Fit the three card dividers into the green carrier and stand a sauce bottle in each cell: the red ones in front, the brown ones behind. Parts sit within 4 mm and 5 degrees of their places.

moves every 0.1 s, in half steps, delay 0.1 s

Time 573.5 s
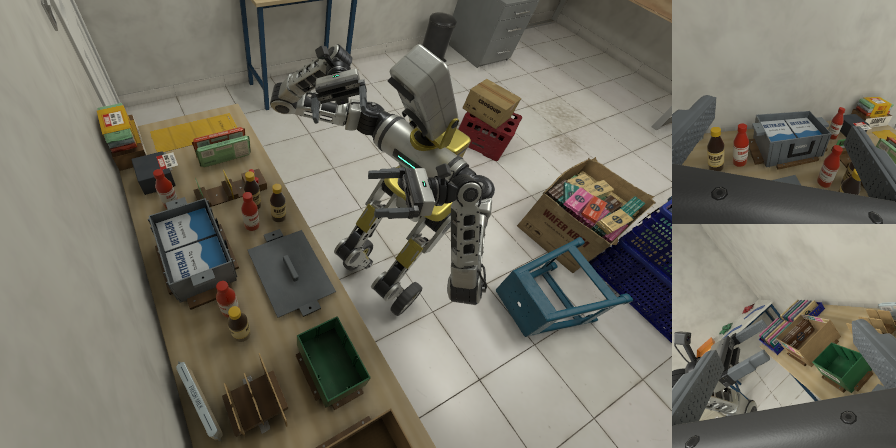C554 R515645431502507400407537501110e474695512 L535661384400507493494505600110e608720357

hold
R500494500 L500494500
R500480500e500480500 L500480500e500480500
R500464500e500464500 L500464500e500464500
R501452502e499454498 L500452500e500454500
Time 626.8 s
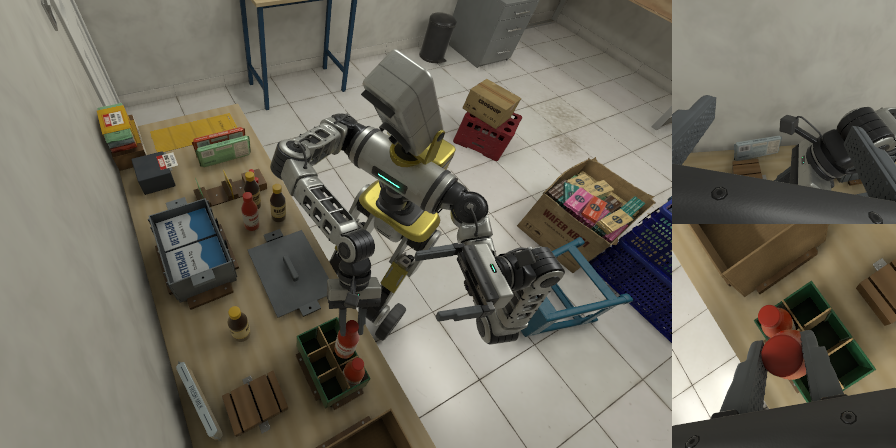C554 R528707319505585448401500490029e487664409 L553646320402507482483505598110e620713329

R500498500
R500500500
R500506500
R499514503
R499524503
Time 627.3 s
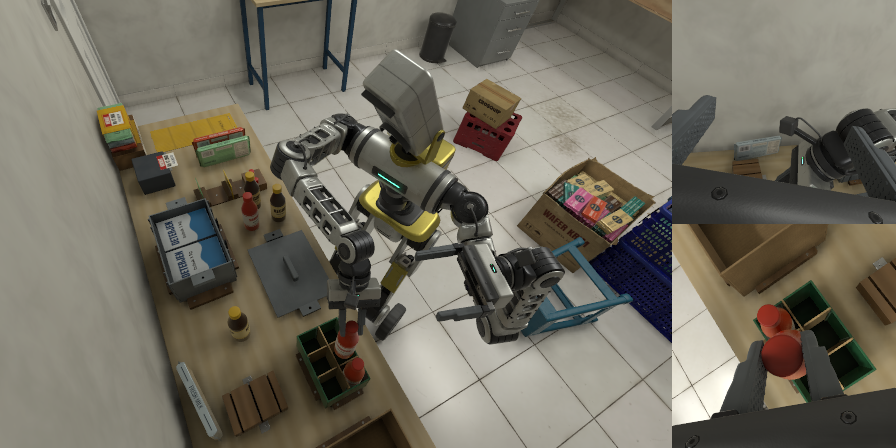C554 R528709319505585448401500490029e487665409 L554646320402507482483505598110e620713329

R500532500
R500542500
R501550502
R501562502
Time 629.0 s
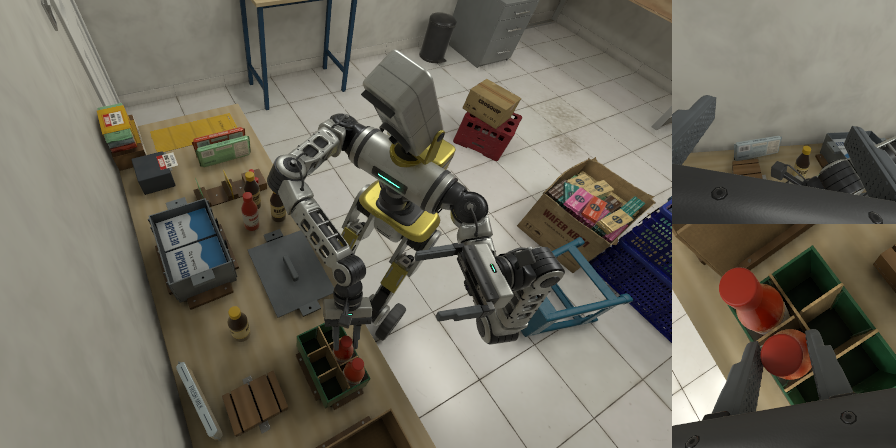C554 R528734319505585448401500490037e485675406 L553646320402507483483505598110e620713329

R500490500
R500472500
R498446501
R497420503
R480418514500504500500 L492506501501500497460
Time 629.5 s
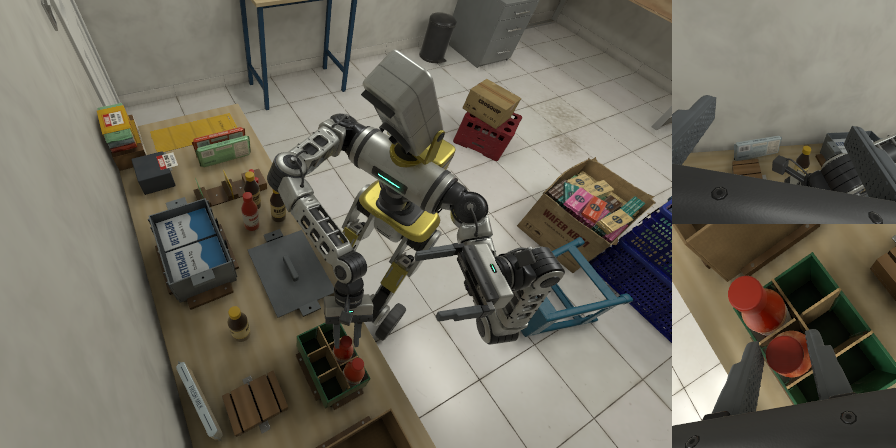C554 R528726319505585448401500490037e485670408 L553646320402507482483505598110e620713329

R449440536500512500500 L478516504502498495460
R424464554500518500500 L456530508503498490460
R413476564500520500500 L434544511505496485484
R410484569500522500500 L421556512506494481500
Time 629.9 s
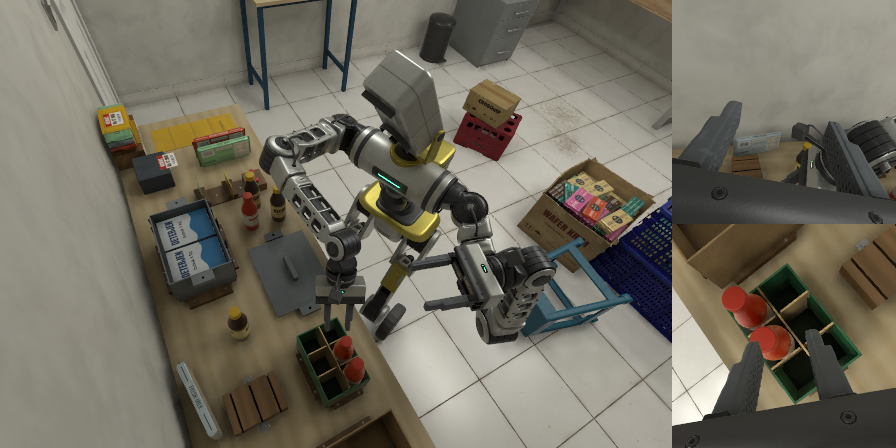C554 R516714327501585447400500499037e474663418 L547651321403513482482505598065e618714329

R411486571500522500500e444476574 L415562512507494478500
R413486570502522499500e451478576 L411564513509496478500e453496494
R415486572502522499500 L412562515509494478500e443496495
R414486572502522499500 L411564513507494478500
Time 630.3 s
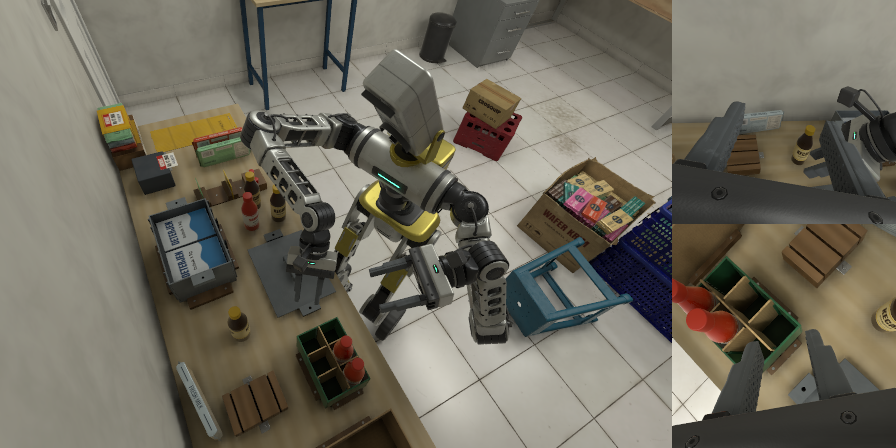C554 R495711344491585448402501517037e463659435 L526666324407531479478502598065e609713328

R414486574501522502500 L412564515507494478500
R417486575501522502500 L412564515507494478500
R417486575500520500500 L412562515507494478500
R418486577502520499500 L413562513507494478500
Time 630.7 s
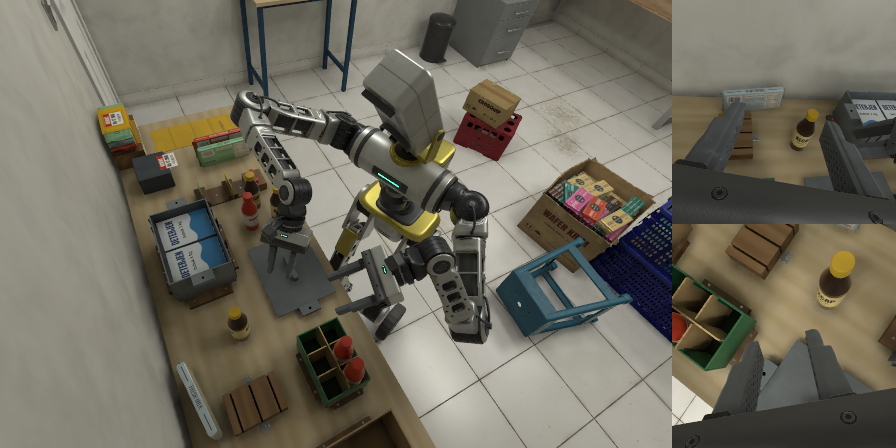C554 R479708358483585449405500531037e455660453 L509678327414545477474501597065e596712329

R420486578502522499500e483508587 L414562515509496478500
R422486578500522500500e489508587 L414564515509496478500
R423486580500520500500 L414562515507494478500
R421486582503520501500 L412562515507494478500
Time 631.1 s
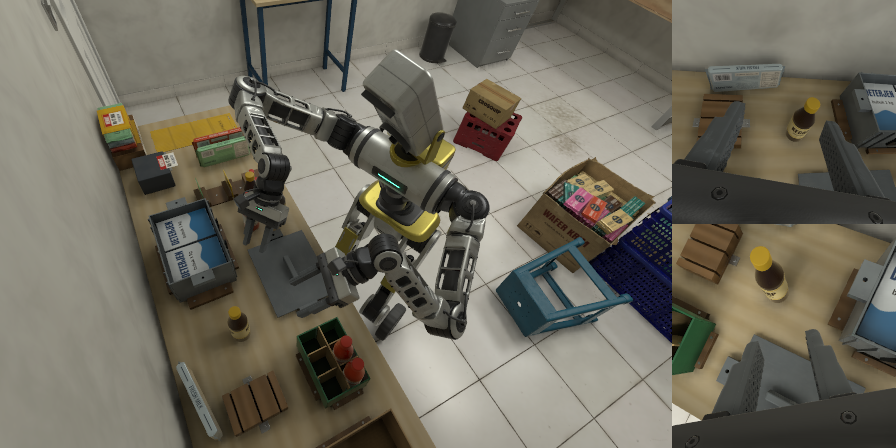C554 R462705375476585452411501545037e452662472 L491691330423560477471500596065e580710332

R423486581503520501500 L414562515508494480500
R423486581500520500500 L414562515508494480500
R424486583500520500500 L414562517507494478500
R428486582500520500500 L416558516507494478500
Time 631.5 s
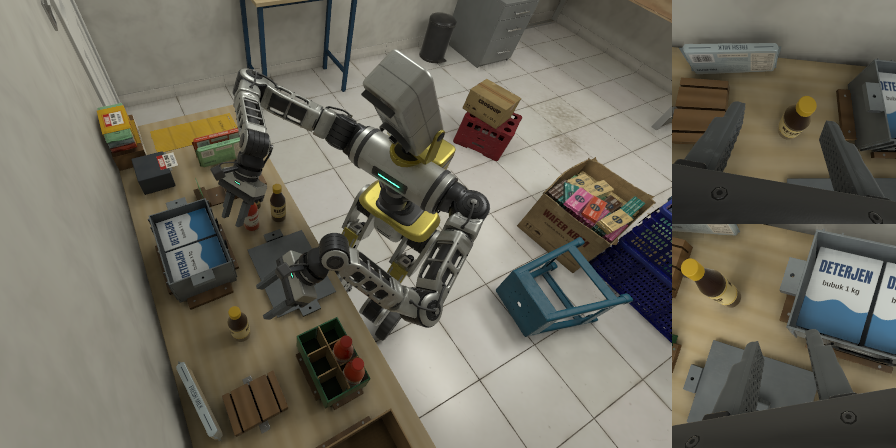C554 R446702393470585457419501558037e452669489 L472705333435573477467500594065e564705340

R432486576500518500500e513524559 L420556514508496480500
R443488566500516500500 L434546511507496485500
R460492547503512501500 L452532509505498490500
R476496528 L474518503502498495500
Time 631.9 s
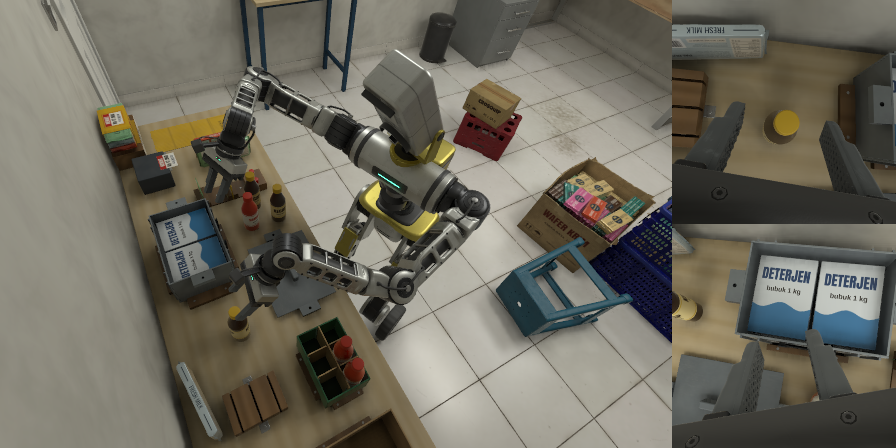C554 R432699408465585461426501568037e455674499 L457716336447582479463500593065e551699350

R491498510500502500500 L489508500
hold
hold
hold
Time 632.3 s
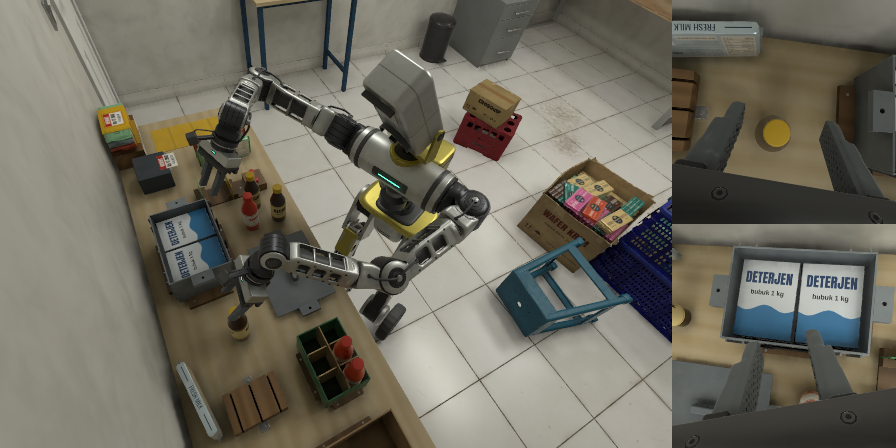C554 R430699410464585461428500569037e455675500 L454717337448583479463500593065e550698352

hold
L500514500
L500530500
L499550498
L499560498
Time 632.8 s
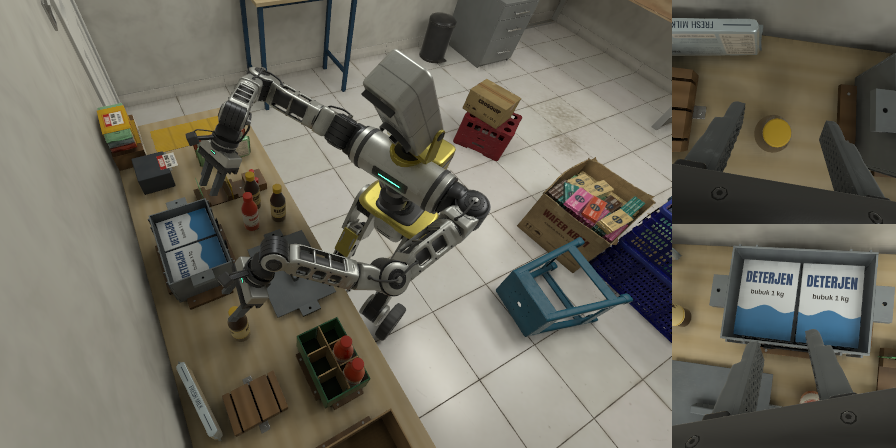C554 R431699410464585461428500569037e455675500 L454721336448583479463500593065e551702352

L500558500e506538504
L501548502
L499532503
L500520500
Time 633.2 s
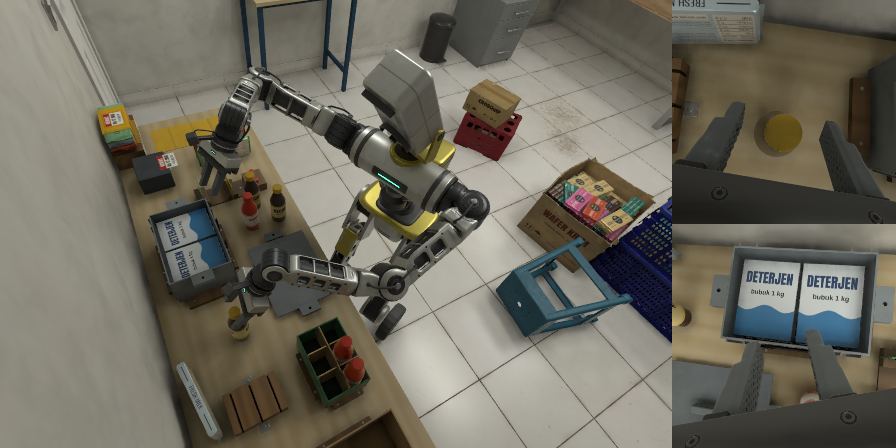C554 R431699410464585461427500569037e455675500 L454733337448583479463500593065e552708352

L500510500
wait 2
L500500500500500500460
L500500500500500500460
L500500500500500500460
hold
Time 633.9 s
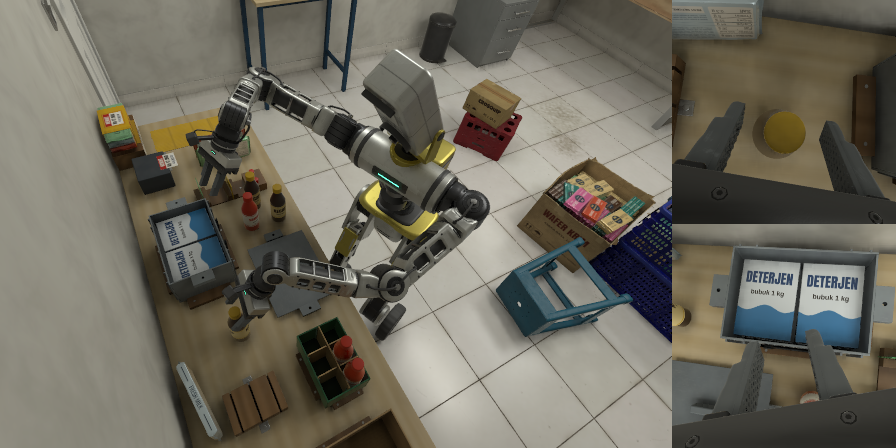C554 R431699410464585461427500569037e455675500 L454735336448583479463500593065e552709352

hold
hold
L500500500500500500461
hold
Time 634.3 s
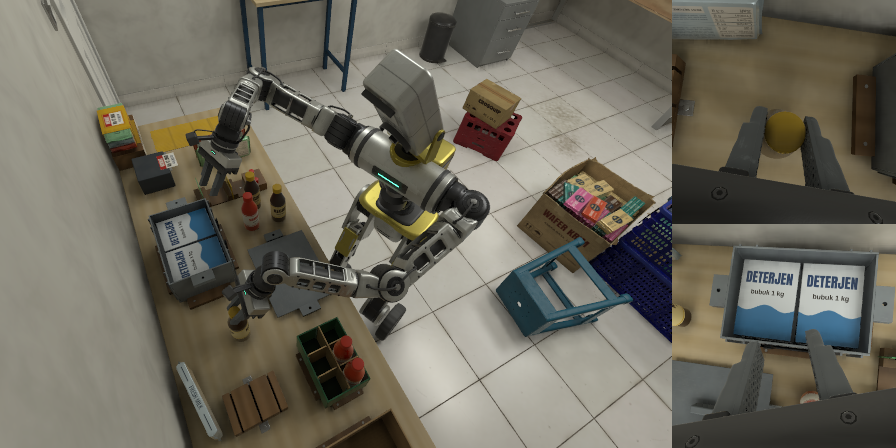C554 R431699410464585461428500569037e455675500 L454735336448583479463500593029e552709352

L500496500
L500480500
L500458500
L500426500
L500404500
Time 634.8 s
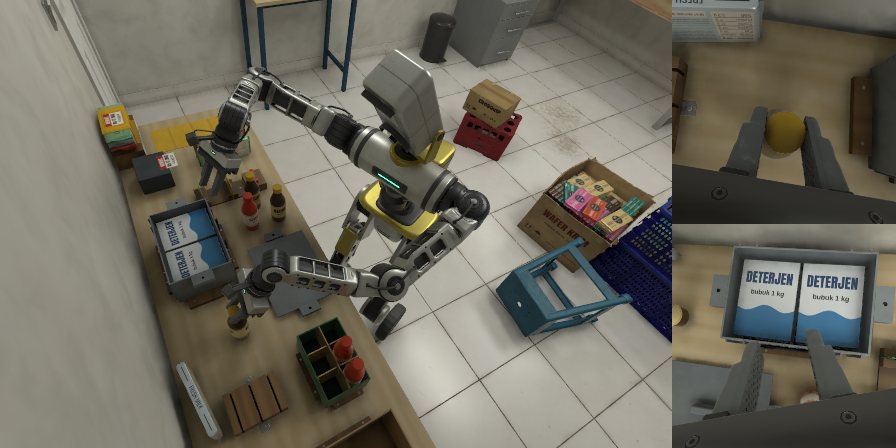C554 R430699410464585461428500569037e455675500 L454727336448583479463500593029e551704352

L501388502
L504388499
L523396487500498500500
L546412475500494500500
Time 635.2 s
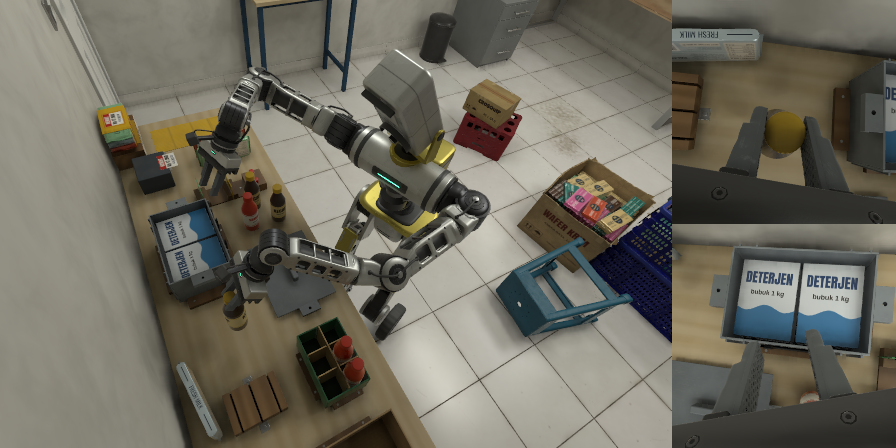C554 R430699410464585461428500569037e455675500 L455707336448583479463500593029e549690352

Re501500502 L571446457501490502500e539502456
L590476448499486503500e554528444
L600498442500484500500e566538442
L600500442500484500500e568532447
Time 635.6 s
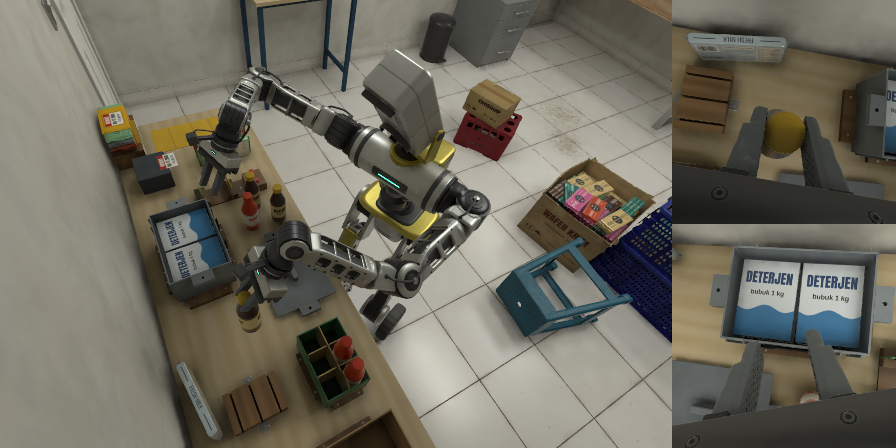C554 R430699410464585461427500569037e455675500 L471697327450583475455500590029e560693341

L600502442500486500500e570530453
L601502444500486500500e577520455
L601500444500486500500e584508456
L601500444500486500500
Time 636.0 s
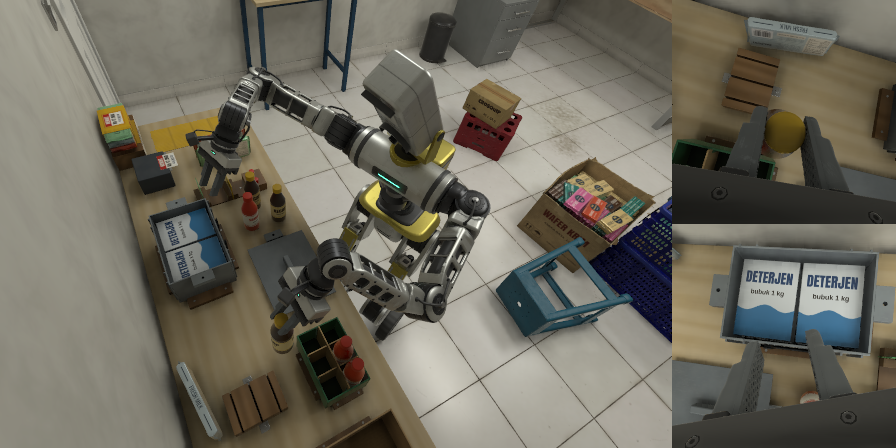C554 R430699410464585461427500569037e455675500 L492697315452583470446500584029e576697331

L601500444500486500500e586500468
L597504445502484499500e587498475
L585520452499486498500e581508483
L565540463499490498500e567526492
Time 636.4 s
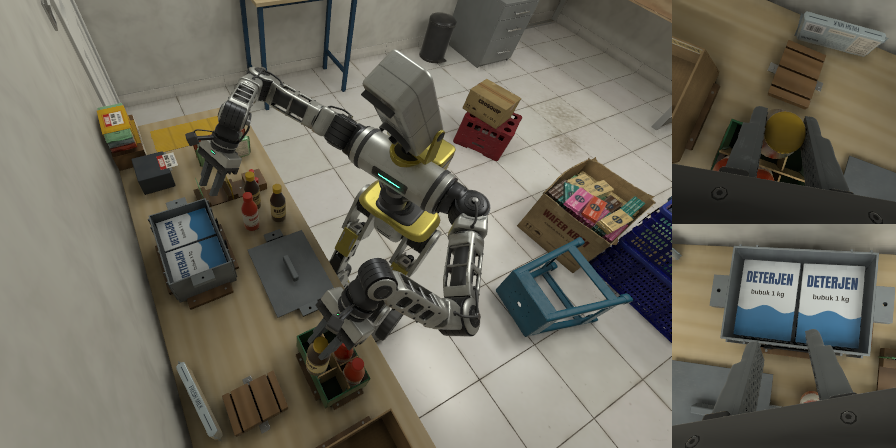C554 R431699410464585461427500569037e455675500 L513698303456583465437500578029e595699326

L537546480
L512540493
L500522500
hold
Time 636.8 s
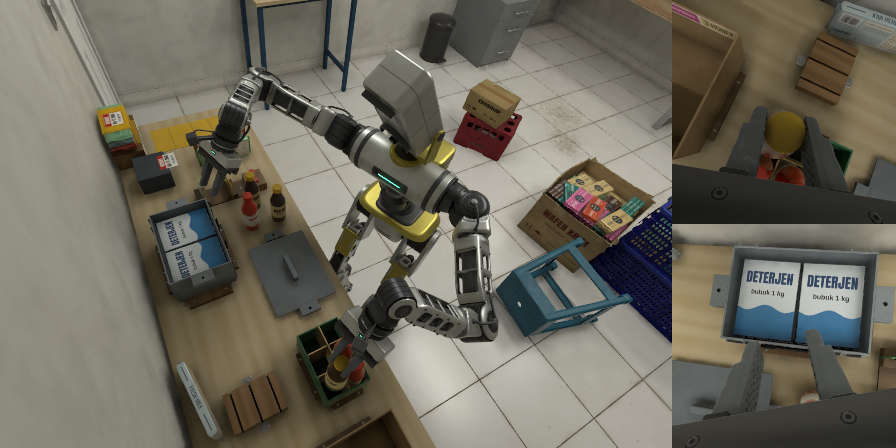C554 R431699410464585461427500569037e455675500 L520707299458583463435500576029e601704326

hold
hold
hold
L500506500
L502516499
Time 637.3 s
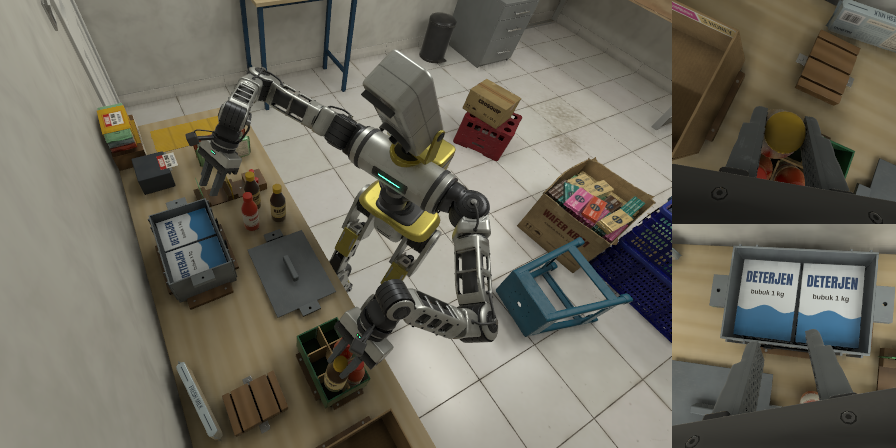C554 R431699410464585461427500569037e455675500 L520708299458583463435500576029e601704326

L502526499
L500532500
L501542502
L501550502
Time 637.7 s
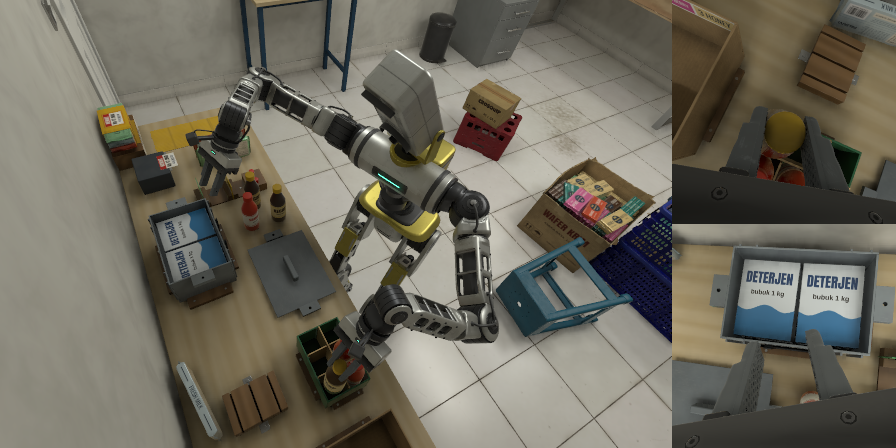C554 R431699410464585461427500569037e455675500 L520715299458583463435500576029e604708327

L500562500
L500568500
L503564501
L501550502
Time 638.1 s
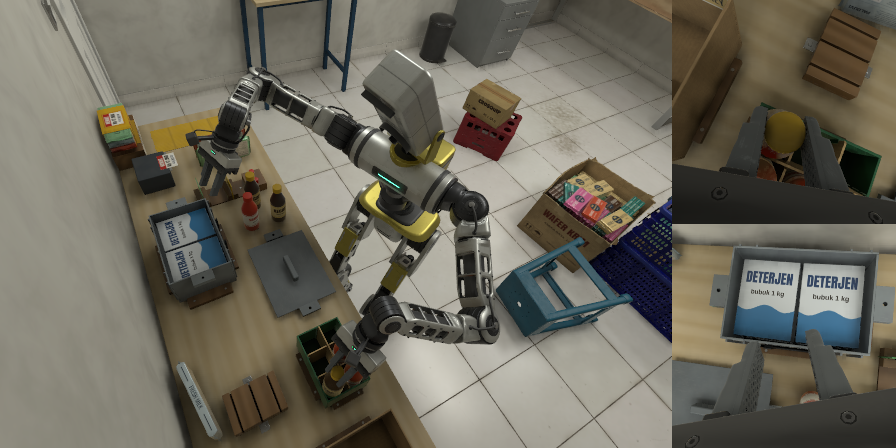C554 R431699410464585461427500569037e455675500 L520729299458583463435500576029e608714328

L500532500
L500518500
L501508502
L501502502
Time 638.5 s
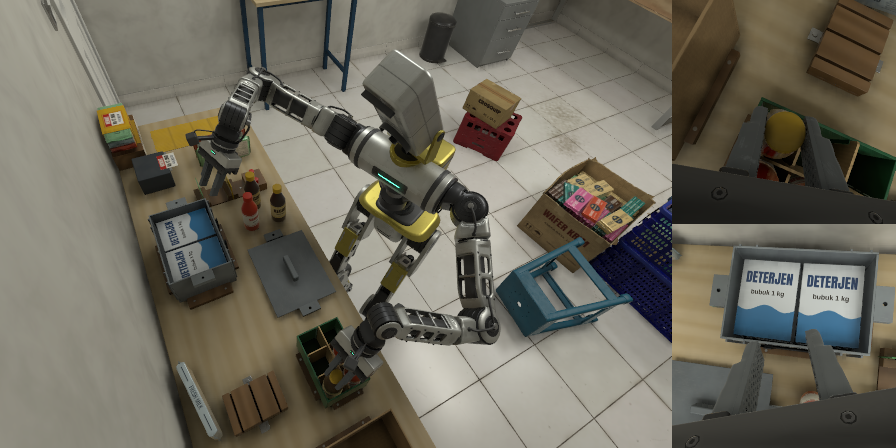C554 R431699410464585461427500569037e455675500 L520734299458583463435500576029e609716329

hold
hold
L500502500502500499510
L500502500500500500508
L500502500500500500500
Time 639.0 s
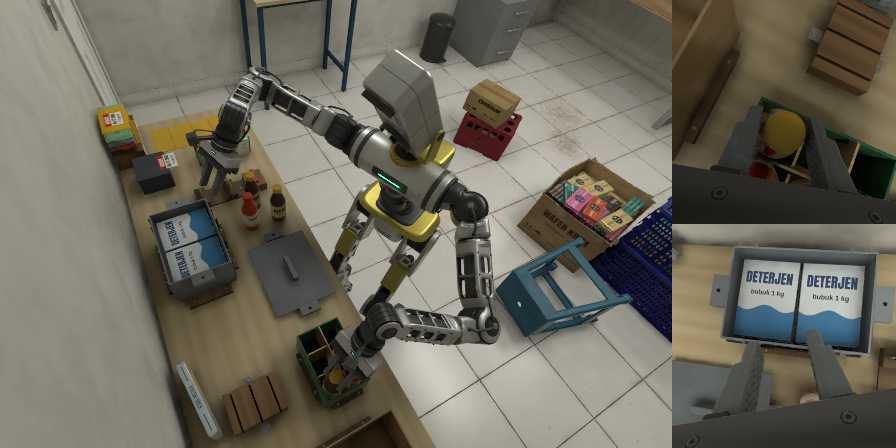C554 R431699410464585461427500569037e455675500 L520734299458583463435500576037e609716329

hold
L500490500
L500472500
L500450500
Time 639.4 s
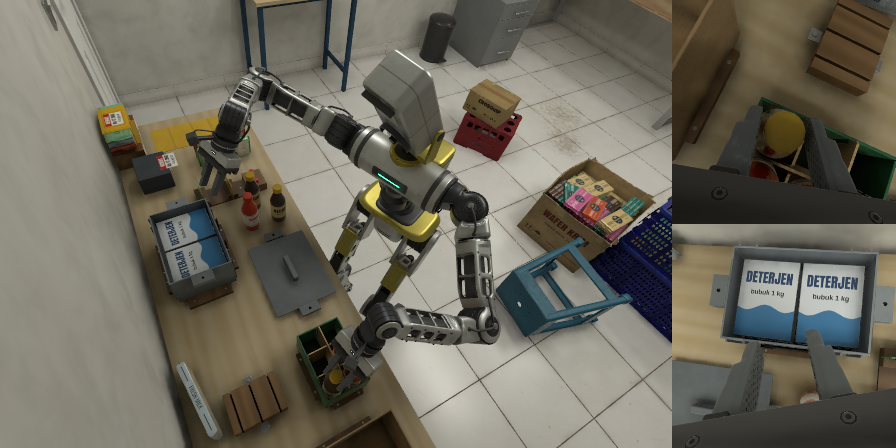C554 R431699410464585461428500569037e455675500 L520730299458583463435500576037e608715329

L500430500
L500430500
L500444500
L500466500
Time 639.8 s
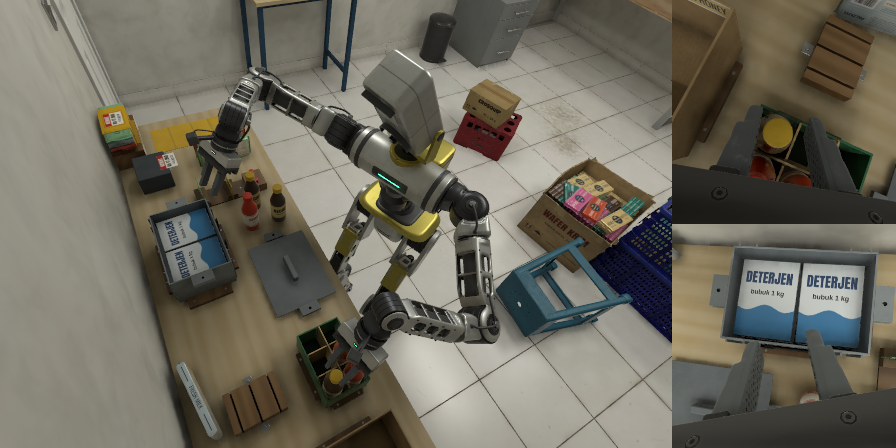C554 R431699410464585461428500569037e455675500 L520718299458583463435500576037e605709327

hold
hold
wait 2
L500500500 B499500500
B491500497
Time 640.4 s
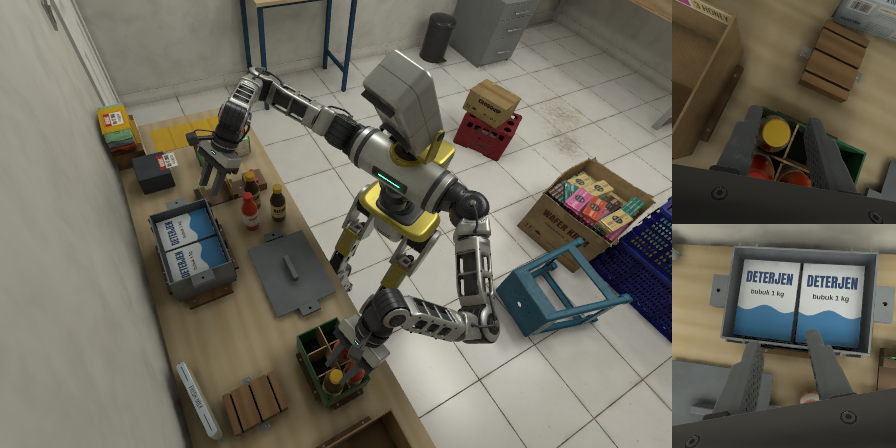C554 R431699410464585461427500569037e455675500 L520716299458583463435500576037e604708327

B476500492
B460500486
B450501483
B448501482
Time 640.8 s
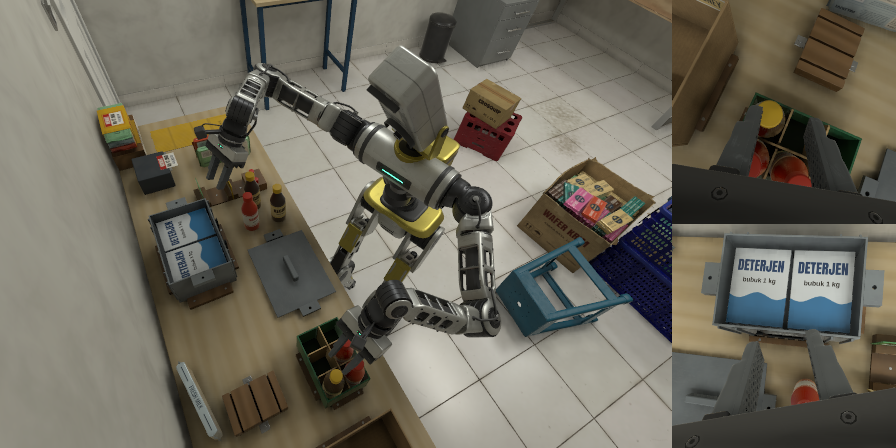C554 R437699423463585463429500571037e466675515 L523716309457583465437500578037e609708337

B454501484
B466500488
B483500494
B497500493
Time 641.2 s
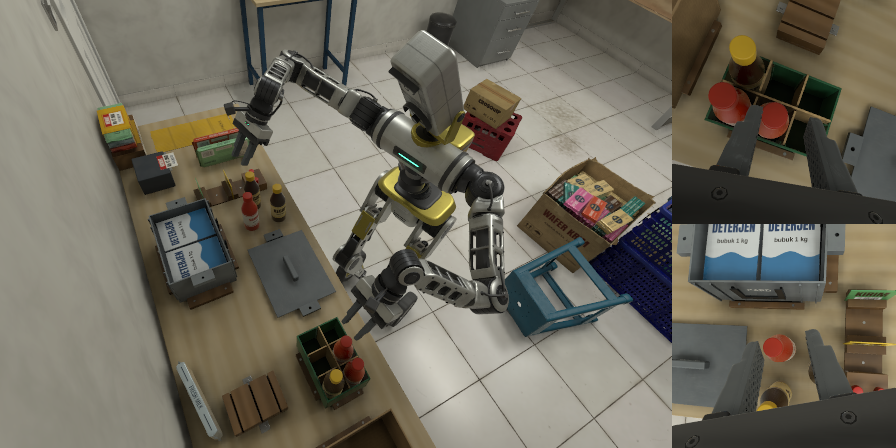C554 R448698443461585464433500574037e479675531 L530716326455583466440500580037e616708347

B502500482
R498502501 L497502499 B502500465
L498498505 B500500449
B500500438
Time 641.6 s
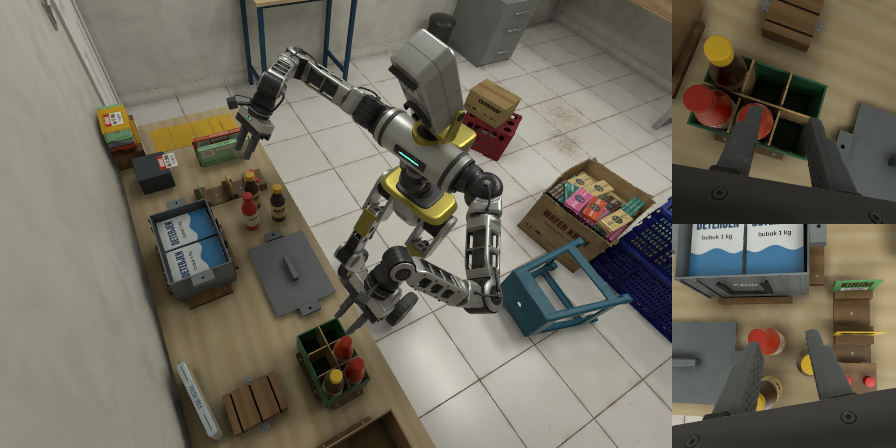C554 R447699453459585467438500578037e485675541 L519716330453583470446500584037e604708345

R500500500 L498500501 B500500432
R501500502 B500500432
B499500436
B499500444
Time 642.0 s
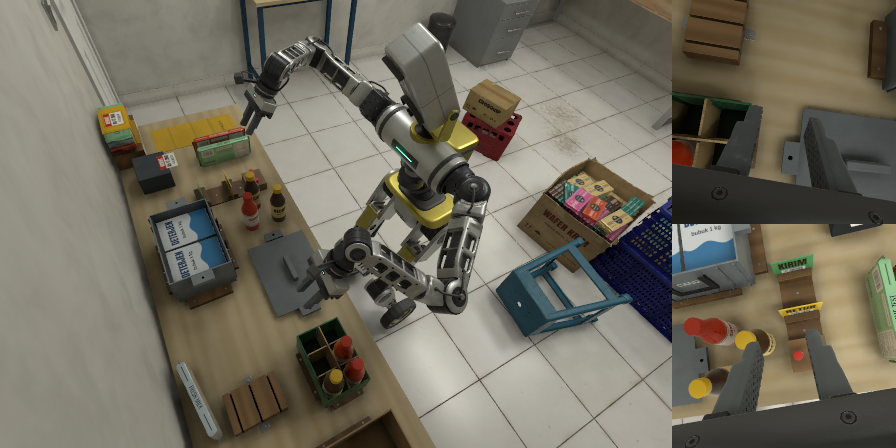C554 R447699486453585477457501590037e502675560 L491716349448583481466500594037e579708345

B500500456
R499500498 B500500472
R499500496 L501500497
L503500497
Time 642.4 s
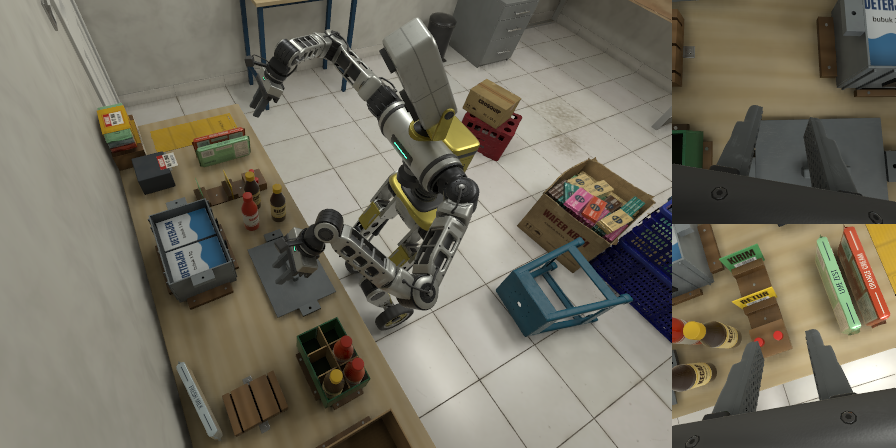C554 R450699499451585481465501594037e511675568 L481716359446583486475500597037e568708347

R500500496
R499500498
hold
hold
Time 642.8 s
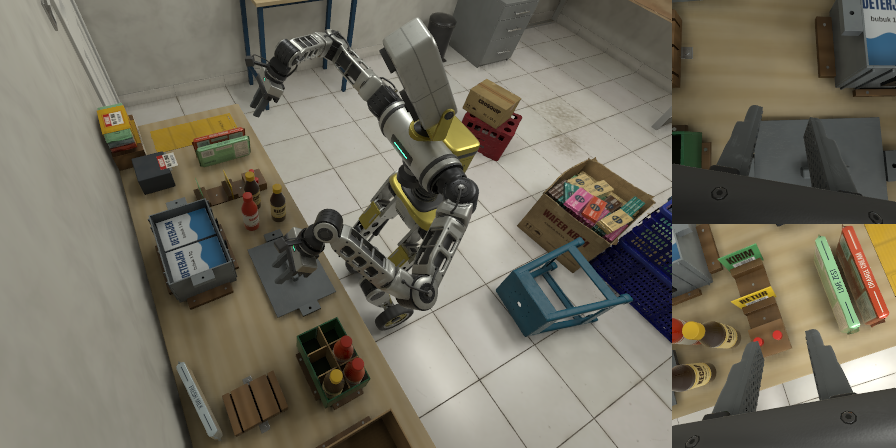C554 R450699498451585481465500594037e511675568 L481716358446583486474500597037e569708346

L499500503500500500528
L498500518500504500500
L497500537500508500500
L492500565500514500500
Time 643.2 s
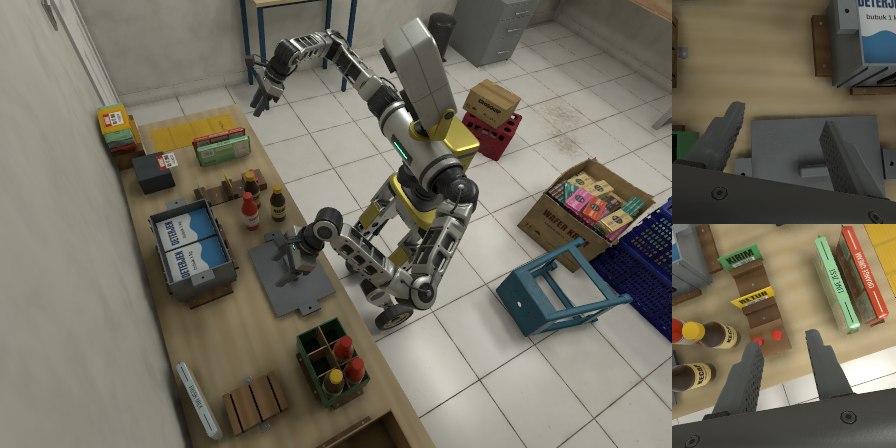C554 R450699498451585481465500594037e511675568 L481716362445583487477500597065e568709347

L489502585499518498500
L488502600499520498500
L488502607499522498500
L487500609502524499500
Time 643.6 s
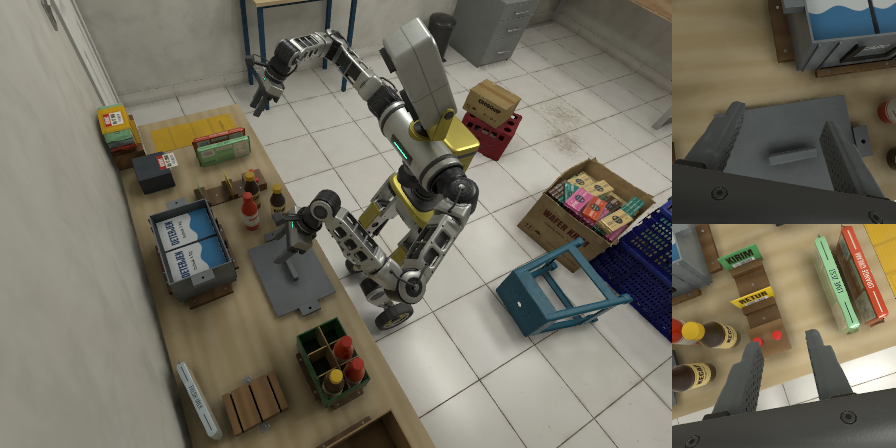C554 R450699498451585481465500594037e511675568 L478716382445583495492501600065e560709352

L486500607502524499500
L486502607499524498500
L487502609499524498500
L487502609501522497500
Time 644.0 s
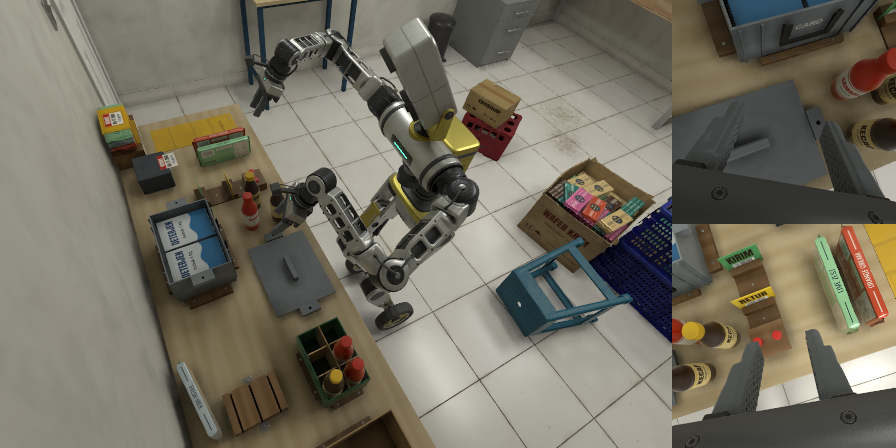C554 R450699498451585481465500594037e511675568 L475717408446584505511501599065e550708361

L489502609502522499500
L488502607500524500500
L488500607500524500500e460498559
L489500602499522498500e463498562
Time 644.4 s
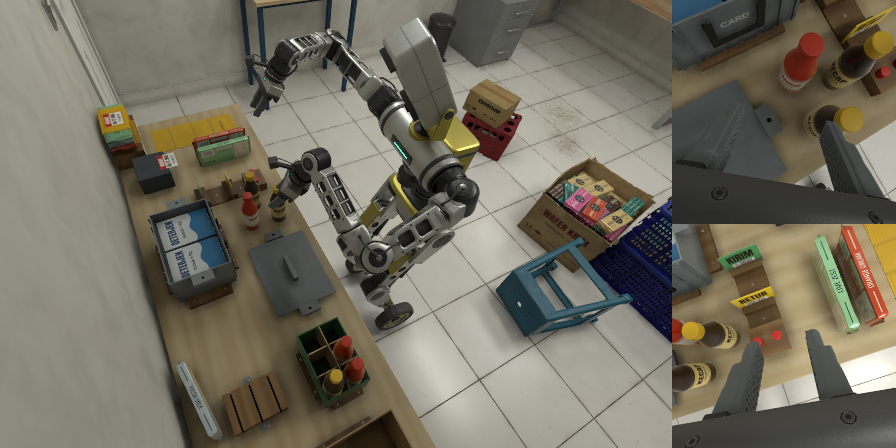C554 R450699498451585481465500594037e511675568 L473717429448584513526501597065e541707373

L491502591499520498500
L493502569500514500500
L496502546503510501500
L498498522
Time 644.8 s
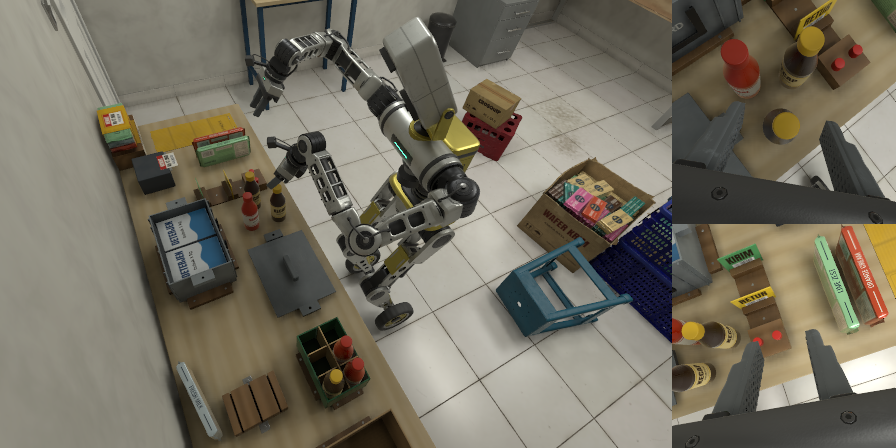C554 R450699498451585481465500594037e511675568 L472717444451585519537500593065e536706383

L500498506500502500500
L500500500
hold
hold
hold
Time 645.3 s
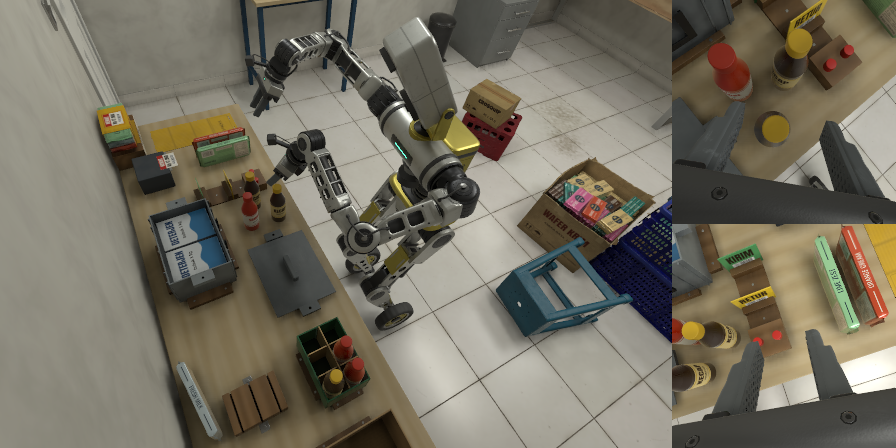C554 R450699498451585481465500594037e511675568 L471717445451585520538500593065e536706383

L497514499
L497530499
L497548499
L497558499
